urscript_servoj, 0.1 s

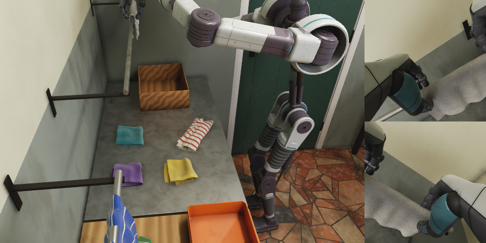R joints 68 26 5 94 26 -107 -3, 761 -446 1394, 21 0 -98, 98 0 21, 34, tips 22 30 153, 30 83 155, 6 85 154. L joints 107 -1 -77 73 49 -90 71, 769 -253 1389, 20 0 -98, -98 -2 -20, 32, tips 22 -30 154, 30 -83 155, 6 -82 155. Torso joints 566. Base. Camera 666 1351 1913, -7 -79 -60, -100 10 -1
servoj([1.1822, 0.4606, 0.0916, 1.6327, 0.4495, -1.8697, -0.0566]) # right
rq_move(182) # right
set_thumb([0.022, 0.030, 0.153]) # right
set_index([0.030, 0.083, 0.155]) # right
set_middle([0.006, 0.085, 0.154]) # right
servoj([1.8701, -0.0128, -1.3509, 1.2820, 0.8622, -1.5762, 1.2316]) # left
rq_move(187) # left
set_thumb([0.022, -0.030, 0.154]) # left
set_index([0.030, -0.083, 0.155]) # left
set_middle([0.006, -0.082, 0.155]) # left
set_torso([0.566])
set_base([0.000, 0.000, 0.0000])

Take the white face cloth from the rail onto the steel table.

rq_move(199) # right
set_thumb([0.022, 0.034, 0.153]) # right
set_index([0.030, 0.078, 0.155]) # right
set_middle([0.006, 0.081, 0.154]) # right
rq_move(206) # left
set_thumb([0.022, -0.035, 0.154]) # left
set_index([0.030, -0.078, 0.155]) # left
set_middle([0.006, -0.077, 0.155]) # left
set_base([0.000, 0.000, -0.0001])
